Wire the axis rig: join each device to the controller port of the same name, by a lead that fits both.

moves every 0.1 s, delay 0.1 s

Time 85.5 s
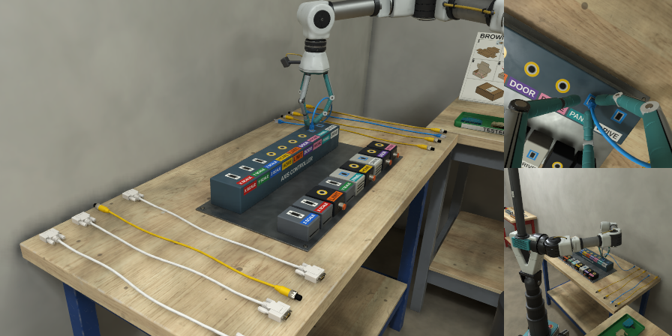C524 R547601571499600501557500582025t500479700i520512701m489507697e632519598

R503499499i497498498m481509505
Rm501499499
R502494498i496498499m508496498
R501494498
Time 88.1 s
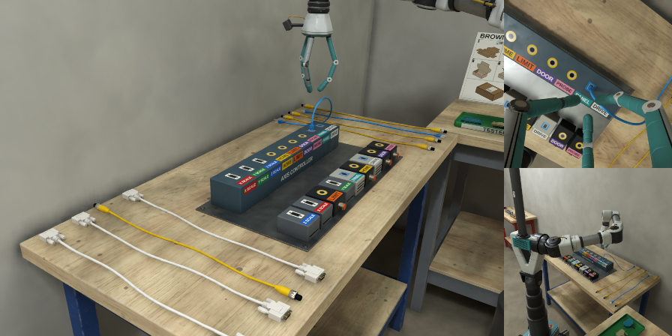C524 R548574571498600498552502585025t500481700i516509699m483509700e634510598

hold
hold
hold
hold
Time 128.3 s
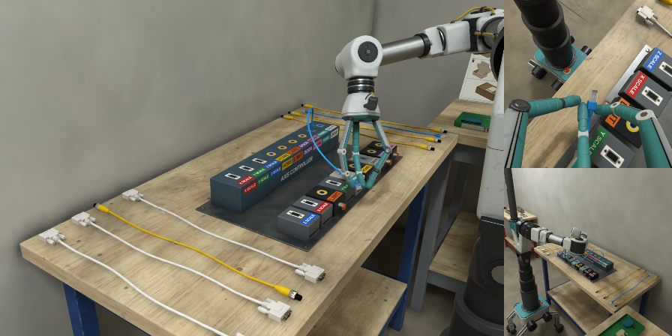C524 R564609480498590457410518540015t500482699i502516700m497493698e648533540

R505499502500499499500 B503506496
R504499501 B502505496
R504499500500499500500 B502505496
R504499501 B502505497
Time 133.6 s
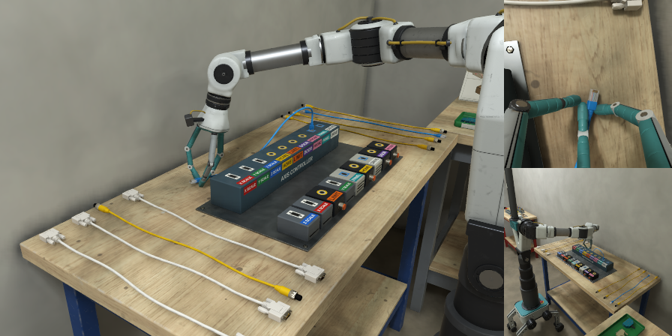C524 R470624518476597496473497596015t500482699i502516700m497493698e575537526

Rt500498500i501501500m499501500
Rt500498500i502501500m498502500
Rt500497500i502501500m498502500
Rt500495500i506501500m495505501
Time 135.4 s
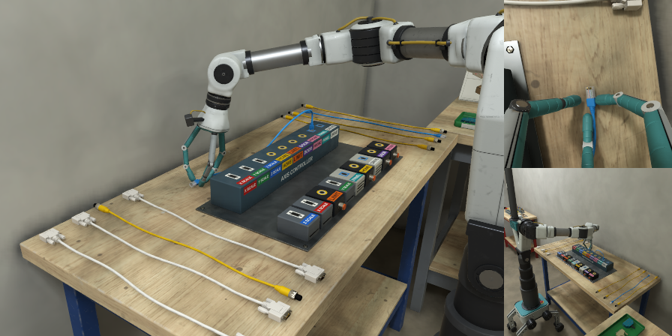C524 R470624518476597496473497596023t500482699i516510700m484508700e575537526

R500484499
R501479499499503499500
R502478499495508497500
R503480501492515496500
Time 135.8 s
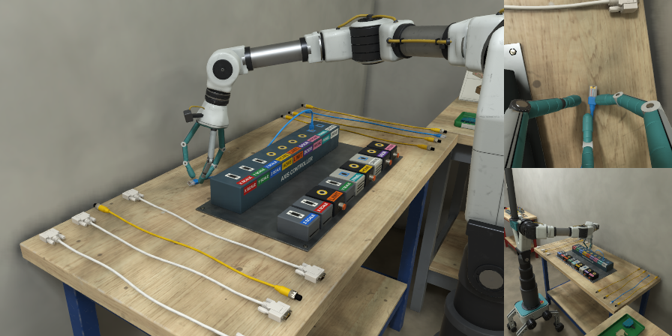C524 R470621518476597496474497596023t500482699i516509700m484509700e575536526

R504486503487522494500
R505490504484527493500
R507494506481530494500
R508494506480531495500
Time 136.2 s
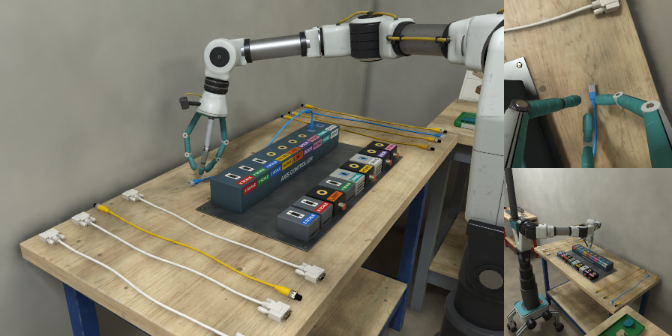C524 R471616519480597490493509599023t500482699i516509700m484509700e574535525

R510495507479531497500
R511495507478531499500
R512496507478531502500
R512496507479531504500
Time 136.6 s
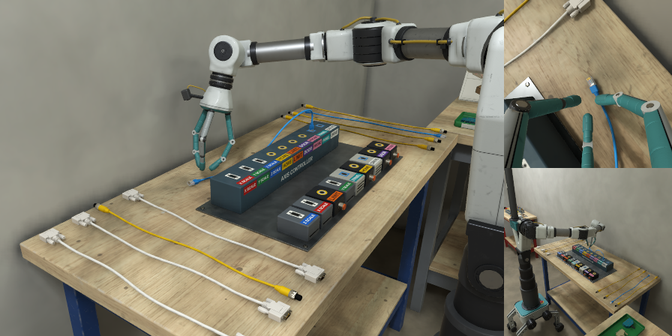C524 R473615520478594475527531591023t500482699i516509700m484509700e578539527

R513496506479531506500
R514496506480531507500
R515497505480530509500e555519515
R515497504482529511500
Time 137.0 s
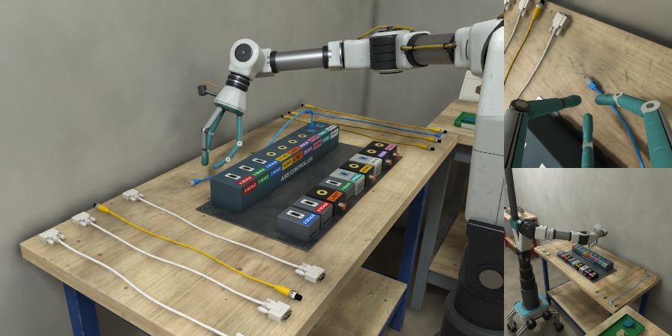C524 R476613522463586464552551569023t500482699i516509700m484509700e591544532

R513497503485524510500
R510498501490518508500
R505498500494510505500
R502499498497505503500
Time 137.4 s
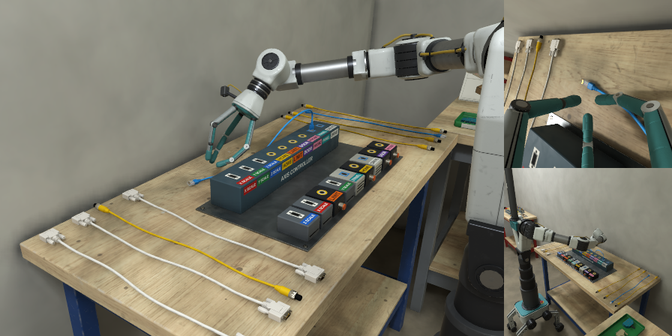C524 R479612523446576463561566545023t500482699i516509700m484509700e607549536

hold
hold
hold
hold
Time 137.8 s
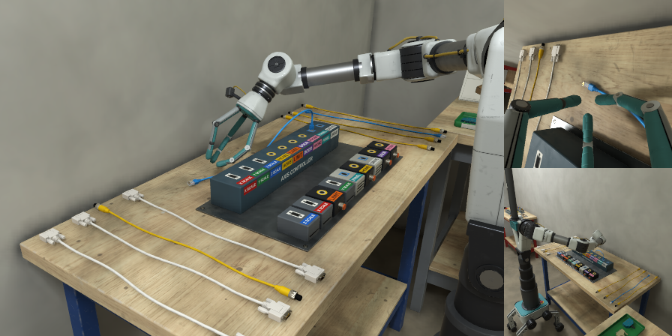C524 R479612523441572463561569538023t500482699i516509700m484509700e610550536

R496502498499498502500
R491506498497495505500
R484513497495491508500
R479517497493489510500
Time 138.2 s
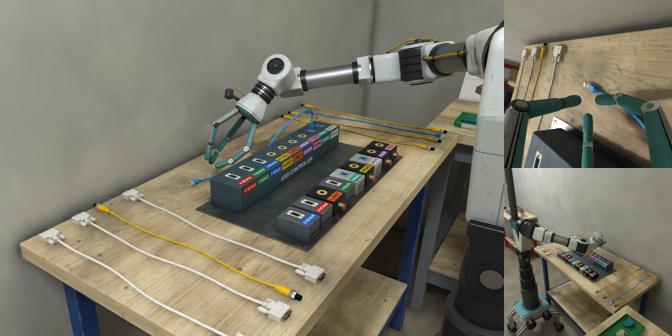C524 R478613523440570460558571538023t500482699i516509700m484509700e609551535

R476520496492488511500
R476520495492489511500
R479520493494492509500
R483519491496495506500
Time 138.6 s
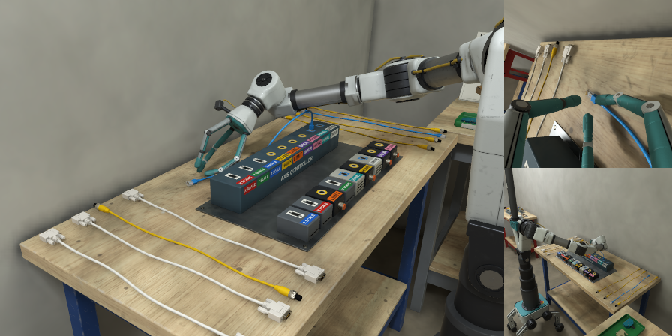C524 R470619521439559447545581538023t500482699i516509700m484509700e600561530

R489516491
R494512493
R497509496
R499507497
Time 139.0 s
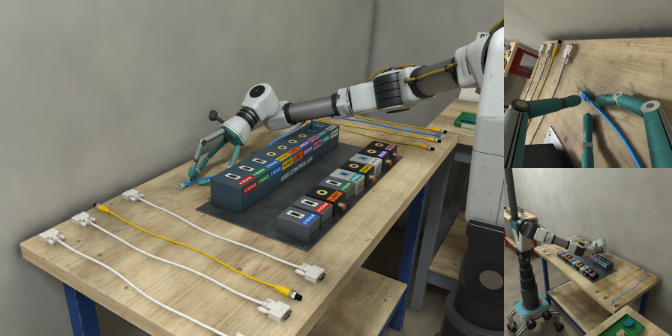C524 R466624519439555444541583538023t500482699i516509700m484509700e593567525

hold
hold
R500502498i500503500m500503500
hold
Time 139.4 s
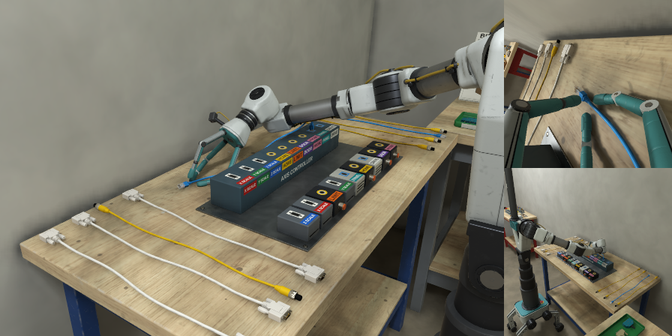C524 R466625519438555444541583538021t500482699i515506699m484506699e592568525

Ri501504501m500505501
Ri501505501
Rt500501500i500503501m501504501
R502500500i500504501
R505499502
R510496506i500505501m501505501
R514492511m500505501
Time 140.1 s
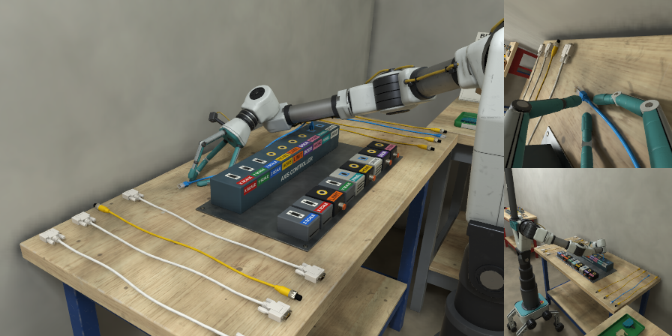C524 R467624519439555444541583538020t500483699i515507699m485507699e592567525

R518489515
R519487515m499503500
R518486515i500499500m499499500
R518486514i500498500m500498500
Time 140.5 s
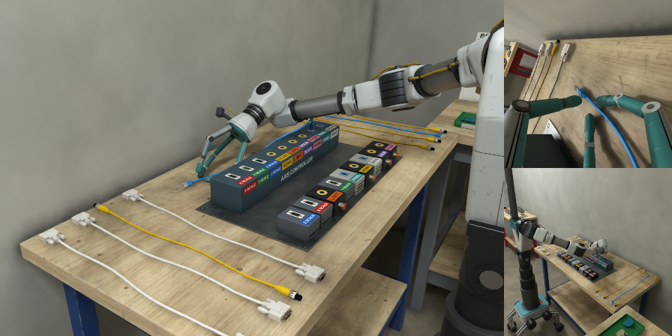C524 R472622524439556444541583538024t500483699i515511700m485512700e597566527

R514488512m500498500
R511491508
R507494504
Rm500499500
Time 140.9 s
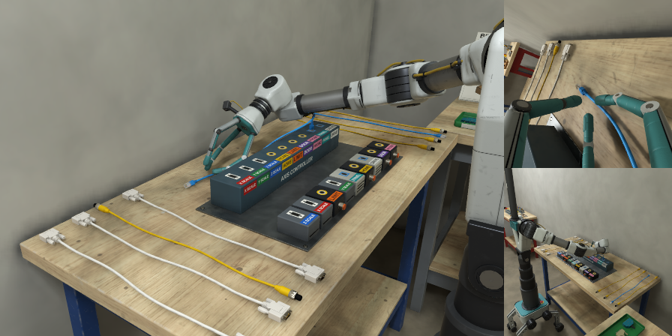C524 R476619528439556444541583538022t500483699i515509700m485510700e600564529

hold
hold
hold
R495499495501499498500
R490499490503497497500
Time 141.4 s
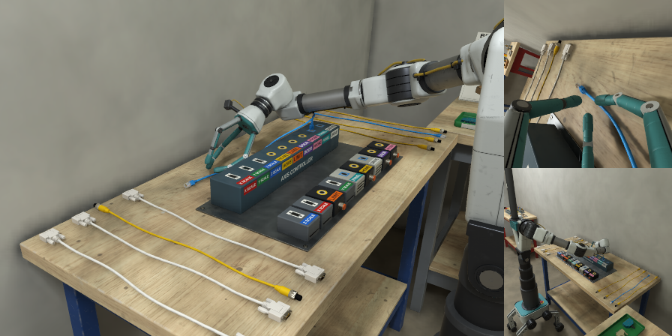C524 R477618528439556444541583538022t500483699i515509700m485509700e601564529

R483499483505495495500
R478500478506494494500
R475499476507493494500
R475501476507494494500
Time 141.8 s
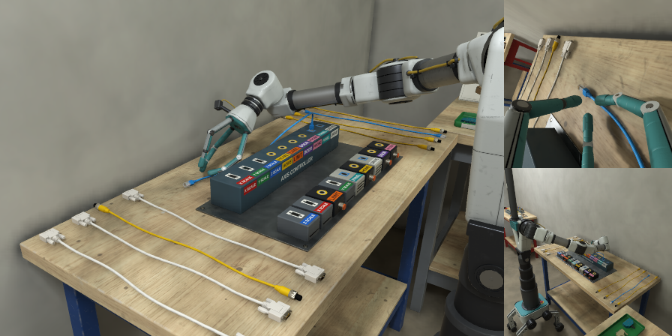C524 R472619524444561444543579543022t500483699i515509700m485509700e595562528

R477505478505495495500
R482509481504497497500
R488512486
R493512491
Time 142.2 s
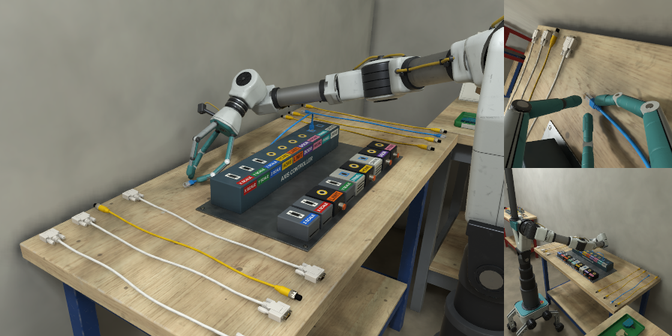C524 R465622517451567444544575550022t500483699i515509700m485509700e584560525

R497510494
R499507496500500500500
R500504498
R501503498
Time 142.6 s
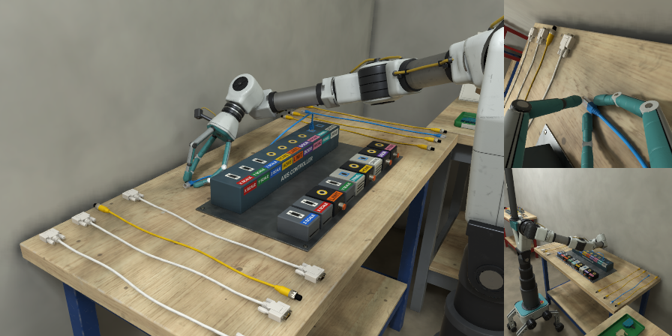C524 R464624516451567444544574550021t500483699i515508699m485507700e582561523

Ri501502500m500502500
Rm500503500
Ri501503500m500504500
Ri501504501
R501501498m500505501
R501499498i501505501
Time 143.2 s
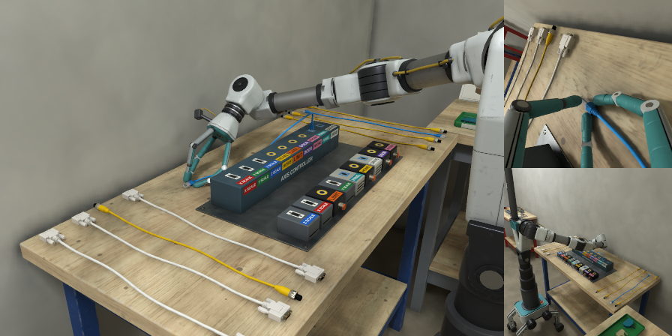C524 R464625516451567444544574550020t500483699i515507699m485506699e582561523

R501497498i501505502m500505501
R500497498500498499500m499505501
R499499499500497500500m499505501
R498501498500497500500
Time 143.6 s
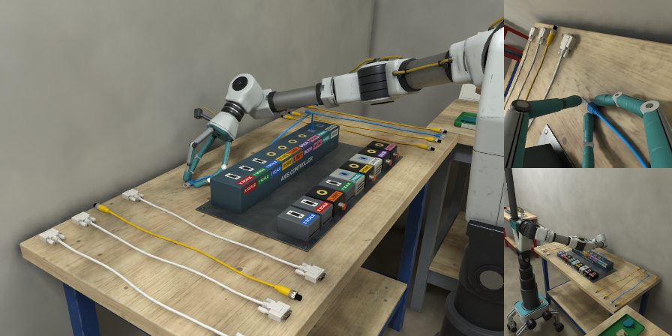C524 R464624516451567444544574550022t500483699i515509700m486509699e582561523

R499504498m499503501
hold
Ri502503501
Rm499503501
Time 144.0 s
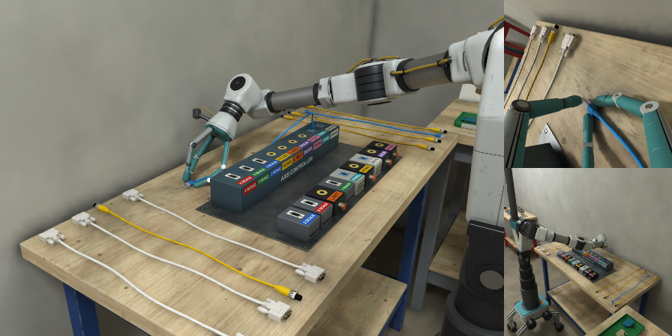C524 R463624516452566443542575551021t500483699i514509699m485509699e579561522

Ri503503501
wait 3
Ri488493501m512494501
hold
Ri491496500m509497501
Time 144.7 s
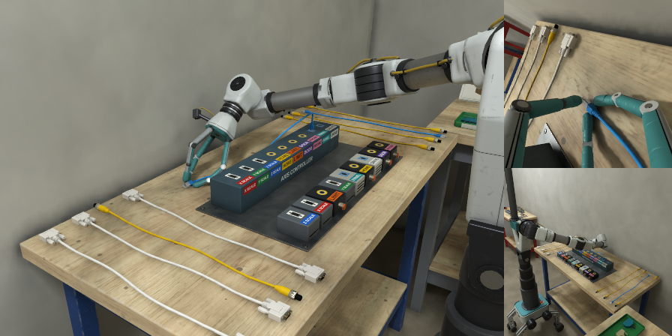C524 R463624516452567443543575551018t500483699i513506700m487506700e579561521

R501501498i492503499m508503499
hold
hold
hold
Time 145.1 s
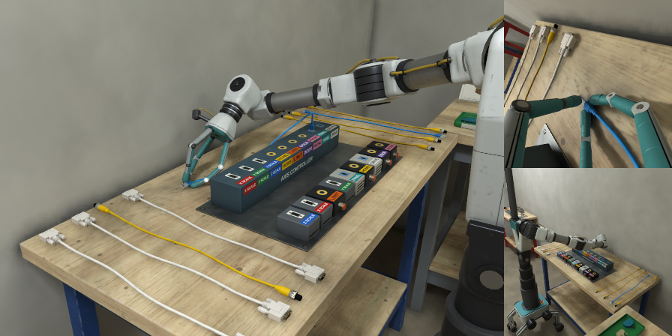C524 R463625516452566443542575551015t500483699i511503702m488503702e579561521

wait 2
R501495498501499499500
R501489498502499498500
R501479498504500497500
R500471498504500497500
R500469498504500497500
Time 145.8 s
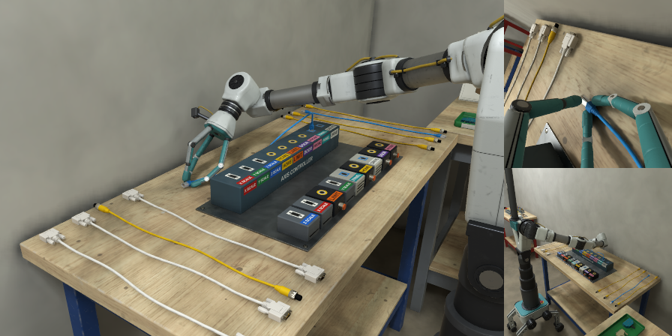C524 R463623516454568443543573553016t500483699i512507703m488506702e579559522

R500474497503500497500i492498497
R500483498
R501490498i492497497
hold
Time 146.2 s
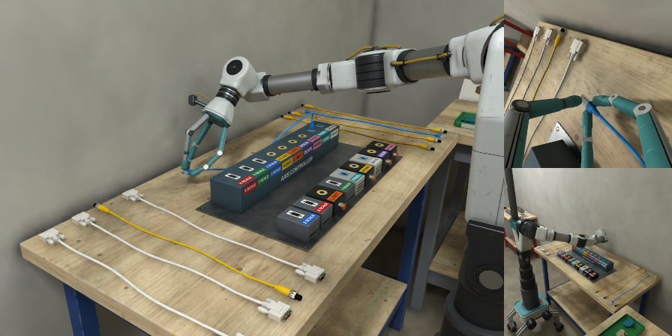C524 R463615516456572446546570555016t500483699i512507703m488506702e580554525

Rm507501498
hold
hold
Rt500508500m508499499
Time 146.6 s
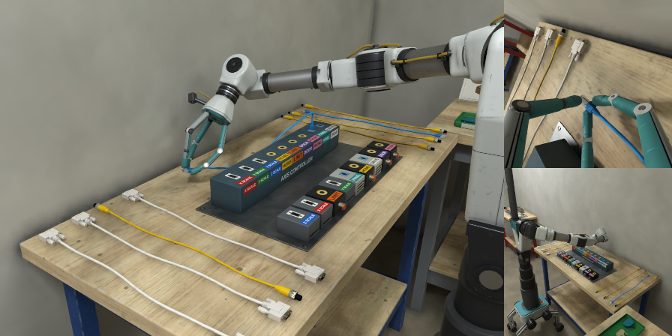C524 R463614516456572446546570555016t500483699i512507703m488506702e580553525

Rm509497499
Rm510496499
Rm510497499
Rm509499499
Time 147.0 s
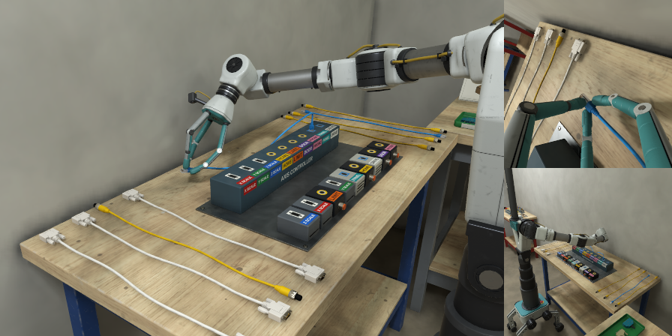C524 R463614516456572446546570555011t500490699i512507703m489505703e580553525

Rm508501499
hold
hold
hold
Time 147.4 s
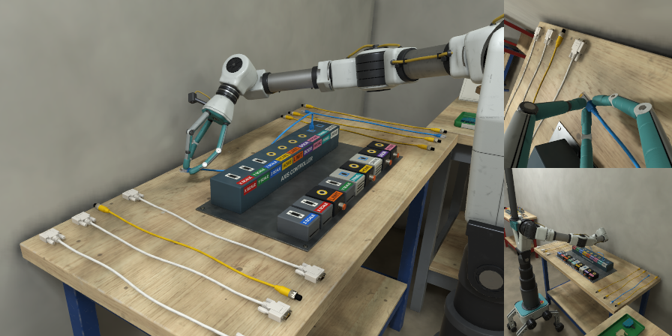C524 R463614516456572446546570555010t500491699i512507703m490503704e580553525

Rt500503500
hold
hold
hold
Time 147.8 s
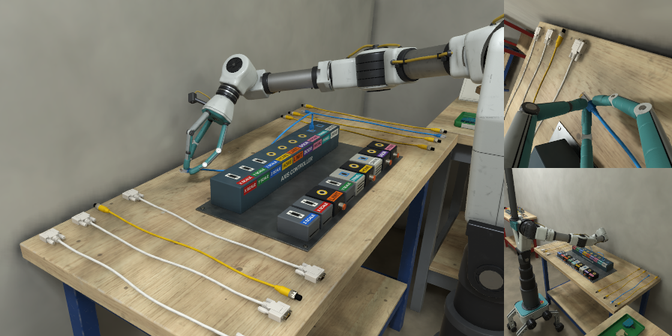C524 R463614516456572446546570555009t500493700i512507703m490504704e580553525

Rt500501500
hold
hold
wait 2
R504492498503500498500
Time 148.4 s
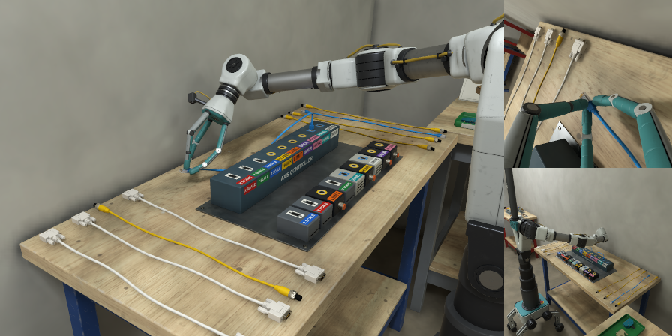C524 R463614516456572446546570555008t500493700i512507703m490504704e580553525

R509485497507499495500
R516471495513498490500e505464512
R523460492518498485500e504449513
R528452491521498481500
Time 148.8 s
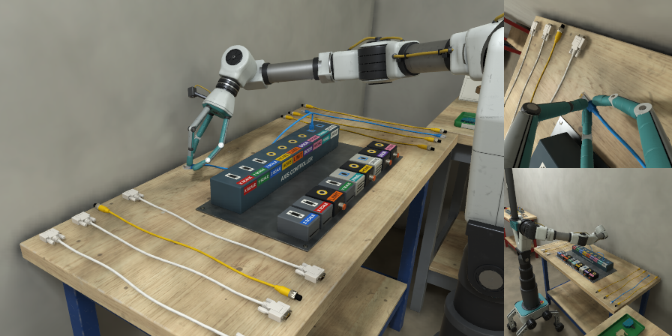C524 R466610515461578452549562561008t500493700i512507703m490504704e581549527

R532449490523498479500
R535451491524498478500
R539456491524498477500
R547467491523498477500
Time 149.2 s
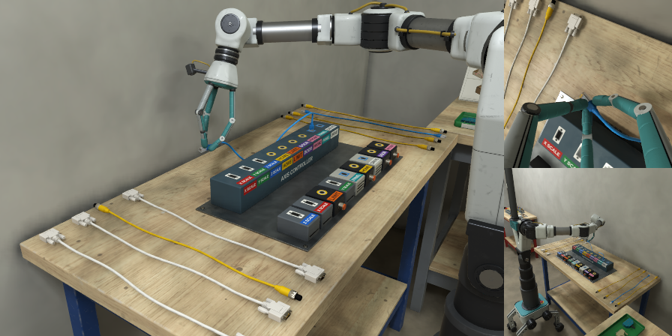C524 R477596514480594472558534574008t500493700i512507703m490504704e581530530

R555480490523498477500
R563493490522499477500
R568501490522499477500
R571505490521499476500e504480499
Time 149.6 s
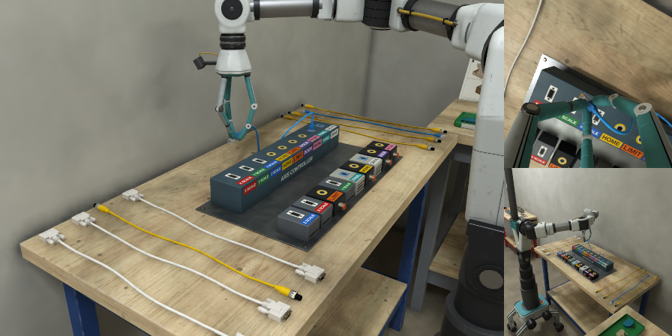C524 R496591513504600496561501579008t500493700i512507703m490504704e581517529

R571507490520499476500e502482498
R572509490520499476500
R571509490520500476500e494485494
R571510490520500476500e490482491
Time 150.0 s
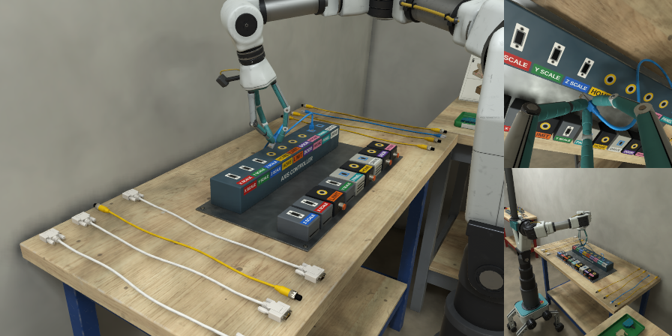C524 R520593512528594518557469576008t500493700i512507703m490504704e582510529

R571510490520501476500e486476487
R571512491519501476500e482484486
R569514492518501477500
R561519494515501480500
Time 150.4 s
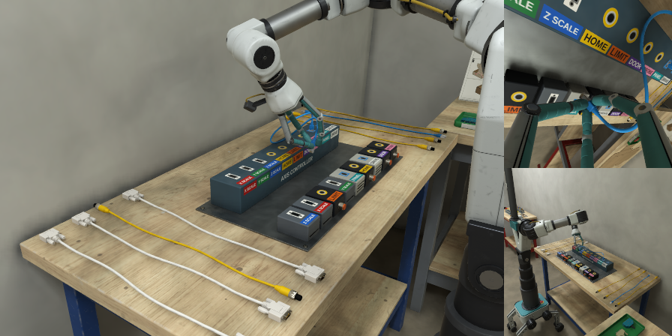C524 R540595510548581534547444568008t500494700i512507703m490504704e578504525

R550524495511501485500
R534528496
R521528497
R510523498
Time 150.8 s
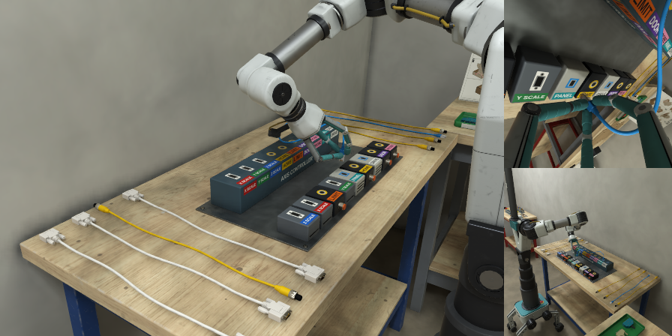C524 R559603510562565544535427558008t500494700i512507703m490504704e574508524

R505516498
hold
R501504499
hold
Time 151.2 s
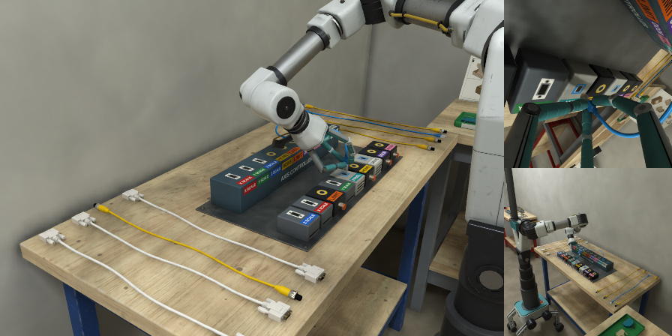C524 R561608509563564544535426558008t500494700i512507703m490504704e573512524

hold
hold
hold
hold
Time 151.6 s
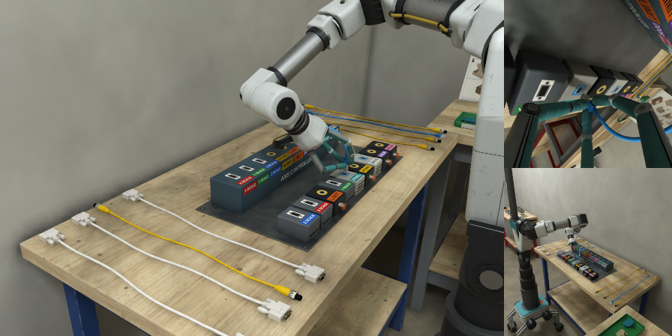C524 R561608510563564544535426558008t500494700i512507703m490504704e573512524

hold
hold
hold
hold
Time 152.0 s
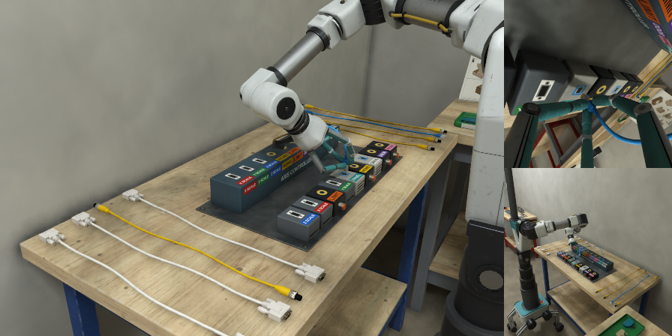C524 R561608510563564544535426558008t500494700i512507703m490504704e573512524

hold
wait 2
R500499498501503502500
R499499498502505504500
R499500498502508507500
